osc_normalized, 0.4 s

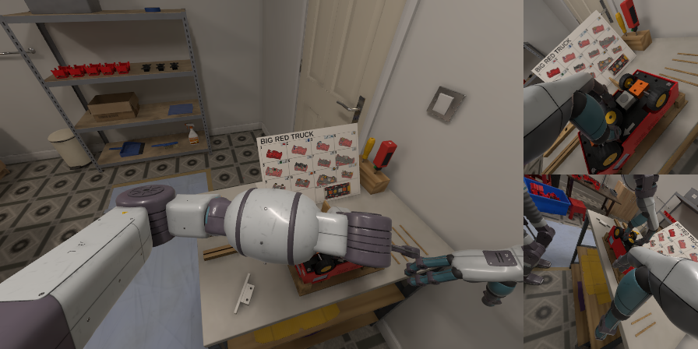R 406 -452 118, 0 0 -100, 34 94 0, 119, tips 18 -19 150, 31 140 150, 6 144 153. L 528 -198 120, 4 2 -100, -100 5 -4, 43, tips 22 -24 153, 34 -86 154, 9 -88 154. Base. Camera 194 2 663, 76 2 -66, 2 -100 0

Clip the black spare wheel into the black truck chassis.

[0.000, 0.000, 0.000, 0.000, 0.000, 0.000, -1.00, 0.000, 0.000, 0.000, 0.000, 0.000, 0.000, 0.000, 0.000, 0.000, 0.000, 0.000, 0.000, 0.000, 0.000, 0.000, 0.13, -0.002, 0.158, 0.023, 0.007, -0.092, 0.014, -0.002, -0.099, 0.021, 0.000, 0.000, 0.000]
